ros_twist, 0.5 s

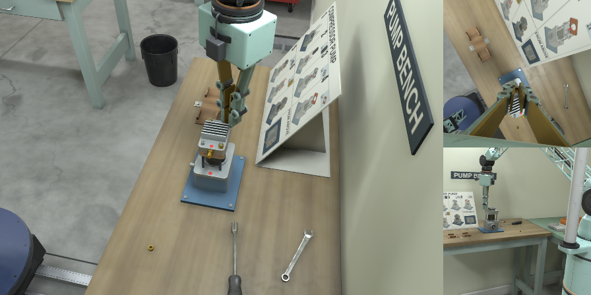R 938 214 187, 0 0 -100, 83 -55 0, 10. Base. Camera 1027 -374 725, -12 67 -74, 98 20 2

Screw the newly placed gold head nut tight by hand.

twist: {linear: {x: -0.015, y: 0.003, z: 0.000}, angular: {x: 0.00, y: 0.01, z: 1.48}}
gripper: {position: 0.025}
cmd_vel: {linear: {x: 0.000, y: 0.000}, angular: {z: 0.000}}
